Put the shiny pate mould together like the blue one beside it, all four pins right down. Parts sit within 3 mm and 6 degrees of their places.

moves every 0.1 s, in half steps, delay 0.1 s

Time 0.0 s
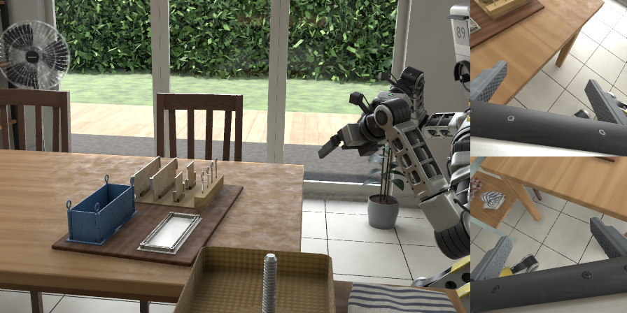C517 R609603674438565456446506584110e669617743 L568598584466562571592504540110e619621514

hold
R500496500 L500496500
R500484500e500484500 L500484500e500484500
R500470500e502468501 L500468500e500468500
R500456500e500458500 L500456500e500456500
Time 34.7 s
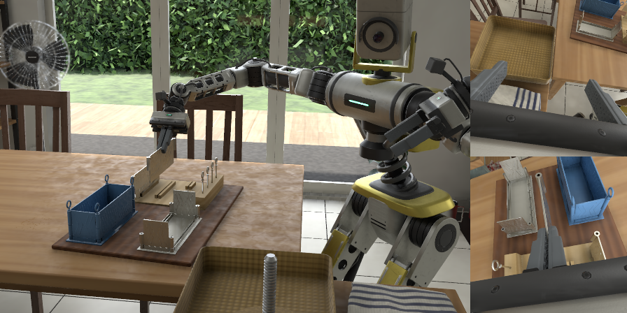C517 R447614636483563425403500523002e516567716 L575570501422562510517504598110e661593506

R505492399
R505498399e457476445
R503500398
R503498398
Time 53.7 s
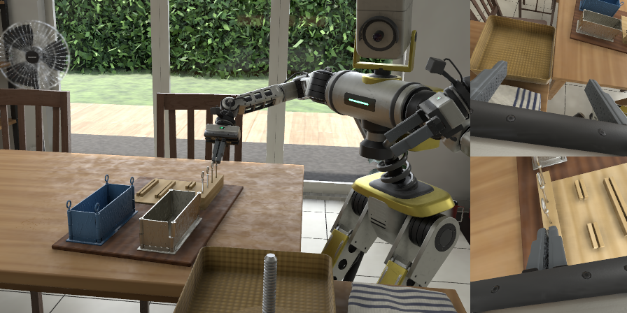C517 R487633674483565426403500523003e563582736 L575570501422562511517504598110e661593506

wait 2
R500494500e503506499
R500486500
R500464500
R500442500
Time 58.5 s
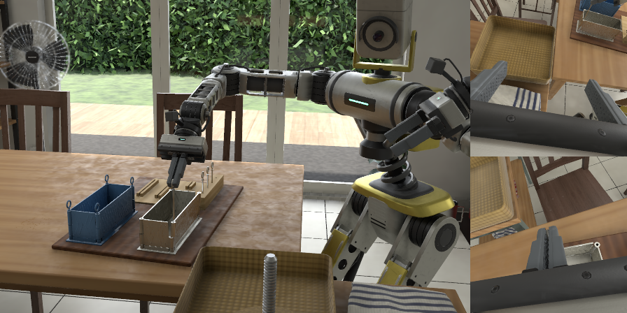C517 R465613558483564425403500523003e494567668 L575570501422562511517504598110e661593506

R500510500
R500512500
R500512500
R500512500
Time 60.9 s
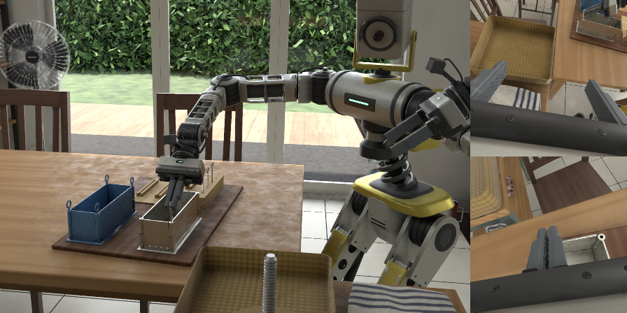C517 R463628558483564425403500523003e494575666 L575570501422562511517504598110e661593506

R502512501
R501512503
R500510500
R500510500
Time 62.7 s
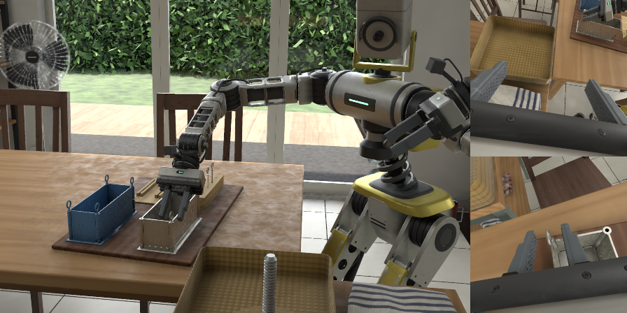C517 R464634558483564425403500523035e494578666 L575570501422562511517504598110e661593506

R502482514e499482513
R507466528
R512458552
R517464578
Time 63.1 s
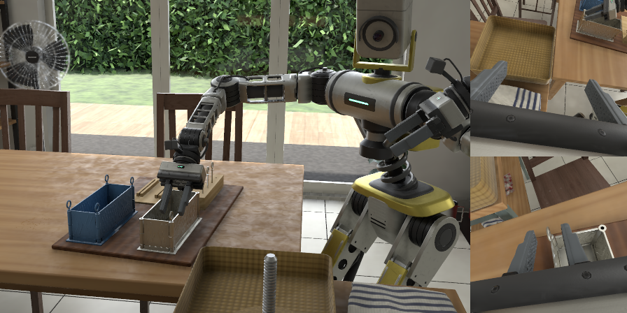C517 R465629563482563425403500523035e494573673 L575570501422562511517504598110e661593506

R519472597
R520480604
R521486607
R521490607
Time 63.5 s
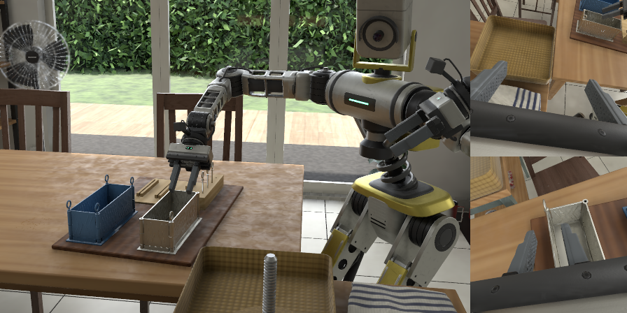C517 R468623584482563425403500523035e501571695 L575570501422562511517504598110e661593506

R521492607
R521496607
R523498608
R521500607
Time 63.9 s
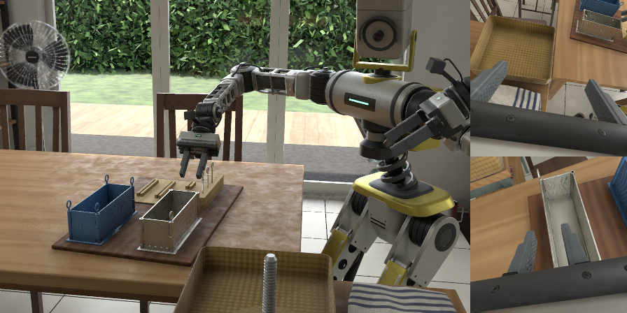C517 R473621607482563425403500523035e514571715 L575570501422562511517504598110e661593506

R521500607
R521500609503500499500
R521500609
R521500607e591504546 Le498500499
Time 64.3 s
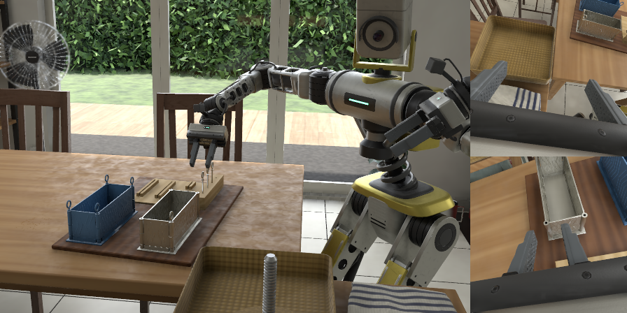C517 R478621633482564425403500523035e533571729 L575570501422562511517504598110e661593506

R521502607e592508540
R520500606e588512529
R520502606
R519500601
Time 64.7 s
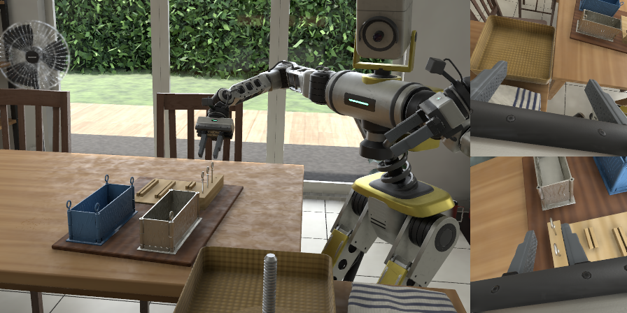C517 R483621656482564425403500523035e552573736 L575570501422562511517504598110e661593506

R517502587
R513506568
R509512548
R505514528
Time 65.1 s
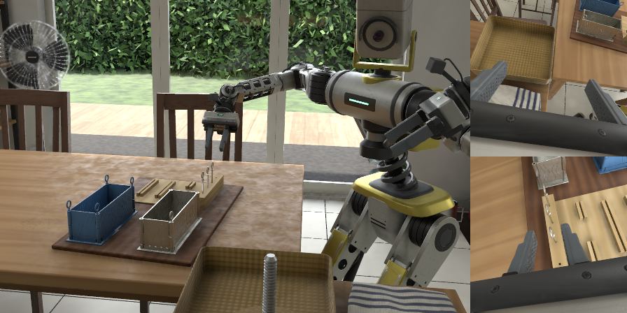C517 R486622671482564425403500523035e562574737 L575570501422562511517504598110e661593506

R501512512
R501508503
R500504500
R500502500
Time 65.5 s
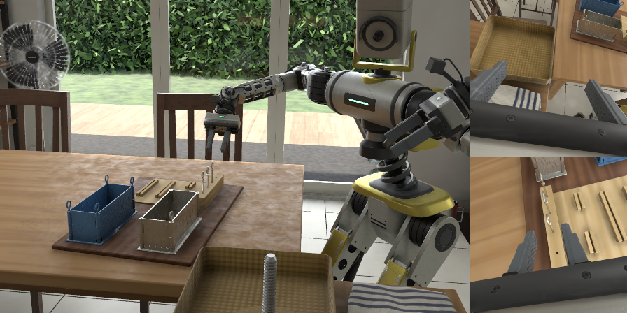C517 R486624673482564425403500523035e563574737 L575570501422562511517504598110e661593506

hold
hold
R499502497
R498508490502500501492
R496518476
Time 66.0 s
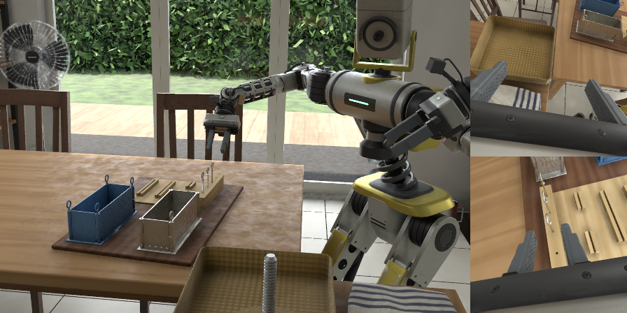C517 R486625672482565426403500523030e562574737 L575570501422562511517504598110e661593506

R493528464499498502491
R492532461
R491530463500500500497
R493524472
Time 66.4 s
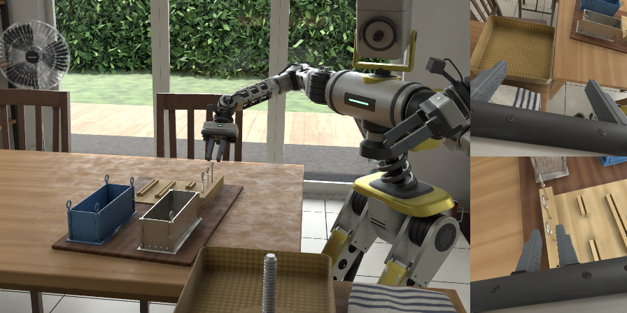C517 R484631664483564425403500522018e555574736 L575570501422562510517504598110e661593506

R495516482
R498508490
hold
R501502498
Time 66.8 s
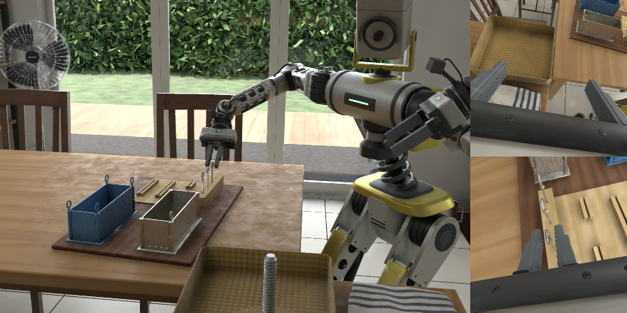C517 R484633662483564426403500522018e553573736 L575570501422562511517504598110e661593506

R500500500500500500482
R500500500
hold
hold
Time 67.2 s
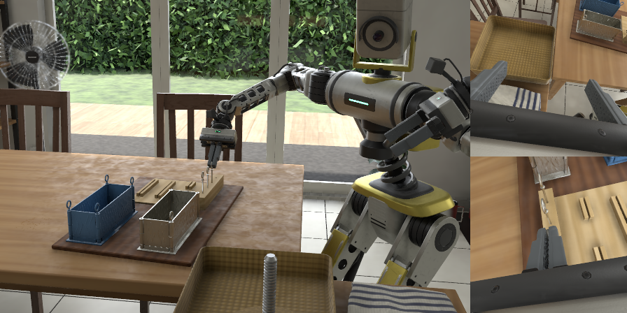C517 R484633662483564426403500522003e552573736 L575570501422562511517504598110e661593506

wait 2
R500494500
R500486500e508506502
R500464500
R500442500
R501418498
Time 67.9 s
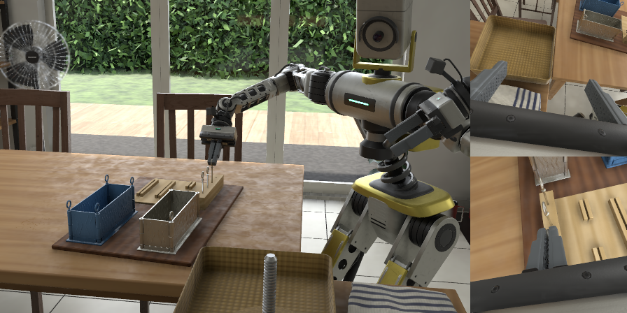C517 R484628662483564426403500523003e555574736 L575570501422562511517504598110e661593506

R500404496
R496408480
R488426459
R475452429
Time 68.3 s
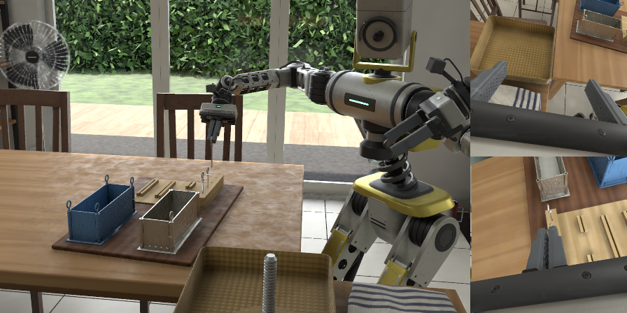C517 R482607657483565426403500523003e554571736 L575570501422562510517504598110e661593506

R467474408
R464490397
R464496397497502501500
R464498397
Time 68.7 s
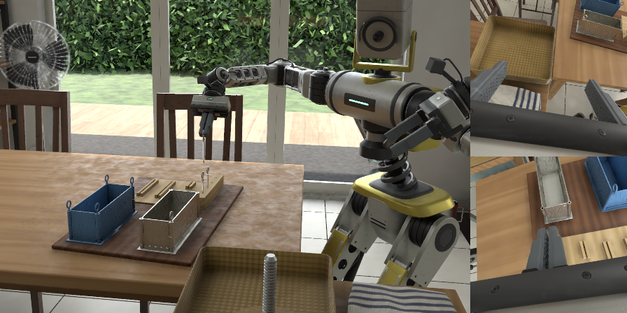C517 R476604639483565426402500522003e535570729 L575570501422562510517504598110e661593506

R464500397
R464502397
R464502396e417492431 Le502500501
R464502397e424488426
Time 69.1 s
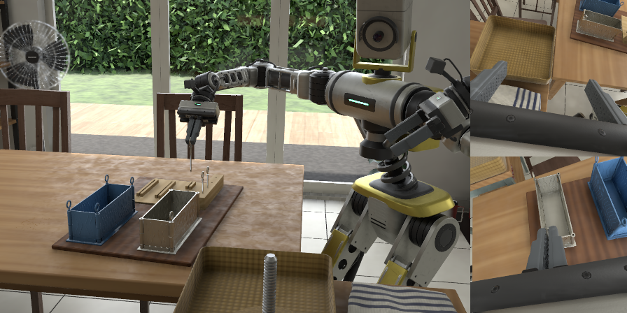C517 R469604617483564425403500523003e516570716 L575570501422562510517504598110e661593506

R464502397499500502500e431490420
R464506397
R463506399
R463508399
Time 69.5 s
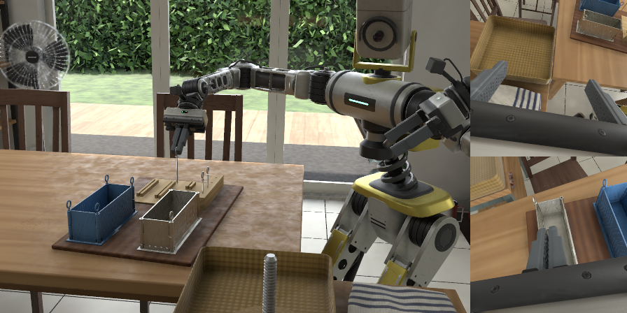C517 R461605594483564425403500522003e502568697 L575570501422562510517504598110e661593506

R463508399
R464506402
R465506409
R472510426
